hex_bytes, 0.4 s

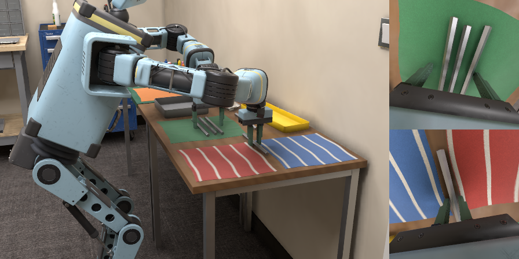R 206 587 1501, 0 100 0, -95 0 -30, 21. L 47 586 1698, 0 100 0, -95 0 -30, 98. Base. Camera 1381, 0 34 94, 100 1 0

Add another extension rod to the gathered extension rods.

801803807800800800D598008008008008008001C5800800800
